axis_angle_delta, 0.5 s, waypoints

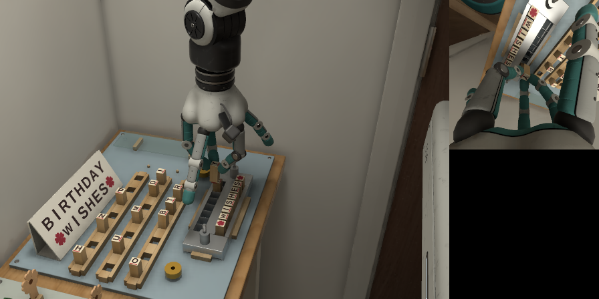R 464 -216 89, 0 0 -100, 93 -38 0, 12, tips 0 -14 146, 104 -34 137, 9 12 146, -8 11 146, -103 -33 137. Base. Camera 234 445 597, 25 -78 -57, -95 -31 0

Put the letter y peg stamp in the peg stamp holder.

position: 0.2 -3.7 -0.3; rotation: -0.06 0.20 0.98 0.4; gripper: 0.0; thumb: 0.0 0.2 -0.2; index: 0.2 0.0 -0.1; middle: -0.2 -0.3 -0.1; ring: 0.1 0.0 0.0; little: 0.1 0.0 0.1
base: 0.0 0.0 0.0
